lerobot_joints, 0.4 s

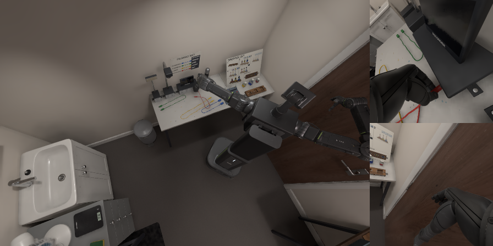R joints 30 117 -13 126 102 -59 32, 399 -366 1265, 0 0 -100, 100 0 0, 81, tips 13 -10 103, 18 89 104, 3 90 105, -11 90 102, -24 88 86. L joints 67 83 -114 69 88 -55 137, 308 650 864, 31 -15 -94, 76 -55 34, 5, tips 11 -30 104, 14 -48 104, 3 -48 105, -8 -34 50, -18 -33 44. Torso joints 832. Base. Camera -614 301 2239, 35 18 -92, 48 -88 1
{"right_j1.pos": 30.0, "right_j2.pos": 116.6, "right_j3.pos": -12.7, "right_j4.pos": 126.4, "right_j5.pos": 101.6, "right_j6.pos": -58.9, "right_j7.pos": 31.8, "right_grip.pos": 100, "right_thumb_x.pos": 12.5, "right_thumb_y.pos": -10.4, "right_thumb_z.pos": 103.3, "right_index_x.pos": 17.8, "right_index_y.pos": 89.0, "right_index_z.pos": 104.3, "right_middle_x.pos": 3.3, "right_middle_y.pos": 89.6, "right_middle_z.pos": 105.3, "right_ring_x.pos": -10.6, "right_ring_y.pos": 89.9, "right_ring_z.pos": 102.2, "right_little_x.pos": -23.7, "right_little_y.pos": 87.8, "right_little_z.pos": 85.8, "left_j1.pos": 67.4, "left_j2.pos": 83.1, "left_j3.pos": -113.5, "left_j4.pos": 68.9, "left_j5.pos": 88.3, "left_j6.pos": -55.4, "left_j7.pos": 137.4, "left_grip.pos": 7, "left_thumb_x.pos": 11.1, "left_thumb_y.pos": -29.7, "left_thumb_z.pos": 103.8, "left_index_x.pos": 13.9, "left_index_y.pos": -47.6, "left_index_z.pos": 104.4, "left_middle_x.pos": 2.9, "left_middle_y.pos": -47.6, "left_middle_z.pos": 104.7, "left_ring_x.pos": -8.5, "left_ring_y.pos": -33.7, "left_ring_z.pos": 49.5, "left_little_x.pos": -18.0, "left_little_y.pos": -33.5, "left_little_z.pos": 44.4, "t1.pos": 831.6, "forward.pos": 0.0, "left.pos": 0.0, "turn_left.pos": 0.0}

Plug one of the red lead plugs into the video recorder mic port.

{"right_j1.pos": 29.4, "right_j2.pos": 116.5, "right_j3.pos": -12.2, "right_j4.pos": 126.2, "right_j5.pos": 101.5, "right_j6.pos": -59.0, "right_j7.pos": 32.0, "right_grip.pos": 100, "right_thumb_x.pos": 12.5, "right_thumb_y.pos": -10.3, "right_thumb_z.pos": 103.3, "right_index_x.pos": 17.8, "right_index_y.pos": 89.0, "right_index_z.pos": 104.3, "right_middle_x.pos": 3.3, "right_middle_y.pos": 89.6, "right_middle_z.pos": 105.3, "right_ring_x.pos": -10.6, "right_ring_y.pos": 89.9, "right_ring_z.pos": 102.2, "right_little_x.pos": -23.7, "right_little_y.pos": 87.8, "right_little_z.pos": 85.8, "left_j1.pos": 67.0, "left_j2.pos": 81.8, "left_j3.pos": -113.4, "left_j4.pos": 66.4, "left_j5.pos": 90.1, "left_j6.pos": -55.7, "left_j7.pos": 137.0, "left_grip.pos": 0, "left_thumb_x.pos": 15.8, "left_thumb_y.pos": -60.8, "left_thumb_z.pos": 86.9, "left_index_x.pos": 16.7, "left_index_y.pos": -31.1, "left_index_z.pos": 96.9, "left_middle_x.pos": 4.4, "left_middle_y.pos": -32.2, "left_middle_z.pos": 96.1, "left_ring_x.pos": -8.5, "left_ring_y.pos": -35.2, "left_ring_z.pos": 46.9, "left_little_x.pos": -17.8, "left_little_y.pos": -34.0, "left_little_z.pos": 43.4, "t1.pos": 831.6, "forward.pos": -0.1, "left.pos": -0.1, "turn_left.pos": 0.0}
